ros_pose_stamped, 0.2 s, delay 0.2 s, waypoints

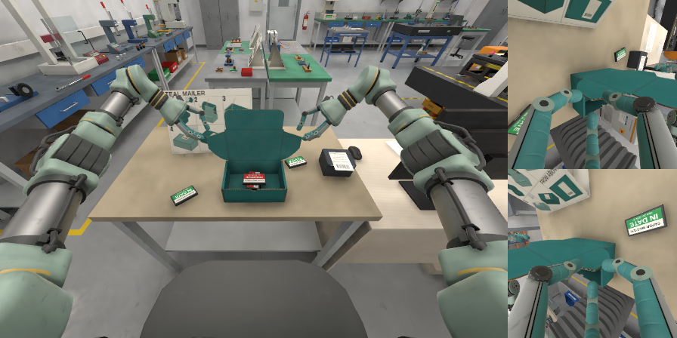R 655 -191 217, 3 65 -76, -52 -64 -57, 35, tips 0 -26 147, 22 13 147, -22 13 147. L 655 193 220, 3 -65 -76, 52 -64 57, 36, tips 0 26 146, 23 -13 147, -22 -13 146. Base. Head 0 45. Camera 109 0 579, 70 0 -71, 0 -100 0
right_pose: {position: {x: 0.6555, y: -0.1905, z: 0.2172}, orientation: {x: -0.901, y: 0.261, z: 0.080, w: 0.338}}
right_gripper: {position: 0.0354}
right_thumb: {thumb_x: 0.0000, thumb_y: -0.0258, thumb_z: 0.1468}
right_index: {index_x: 0.0221, index_y: 0.0126, index_z: 0.1466}
right_middle: {middle_x: -0.0223, middle_y: 0.0131, middle_z: 0.1465}
left_pose: {position: {x: 0.6552, y: 0.1929, z: 0.2197}, orientation: {x: 0.901, y: 0.259, z: -0.079, w: 0.340}}
left_gripper: {position: 0.0362}
left_thumb: {thumb_x: 0.0000, thumb_y: 0.0258, thumb_z: 0.1465}
left_index: {index_x: 0.0229, index_y: -0.0130, index_z: 0.1471}
left_middle: {middle_x: -0.0225, middle_y: -0.0132, middle_z: 0.1462}
base: {forward: 0.0000, left: 0.0000, turn_left: 0.000}
head: {pan: -0.001, tilt: 0.785}

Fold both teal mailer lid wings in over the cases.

right_pose: {position: {x: 0.6535, y: -0.1885, z: 0.2132}, orientation: {x: -0.900, y: 0.259, z: 0.080, w: 0.340}}
right_gripper: {position: 0.0263}
right_thumb: {thumb_x: 0.0000, thumb_y: -0.0198, thumb_z: 0.1469}
right_index: {index_x: 0.0181, index_y: 0.0106, index_z: 0.1466}
right_middle: {middle_x: -0.0183, middle_y: 0.0101, middle_z: 0.1465}
left_pose: {position: {x: 0.6532, y: 0.1889, z: 0.2157}, orientation: {x: 0.901, y: 0.259, z: -0.080, w: 0.340}}
left_gripper: {position: 0.0276}
left_thumb: {thumb_x: 0.0000, thumb_y: 0.0208, thumb_z: 0.1465}
left_index: {index_x: 0.0179, index_y: -0.0100, index_z: 0.1461}
left_middle: {middle_x: -0.0195, middle_y: -0.0112, middle_z: 0.1462}
base: {forward: 0.0004, left: -0.0001, turn_left: 0.000}
head: {pan: 0.011, tilt: 0.782}
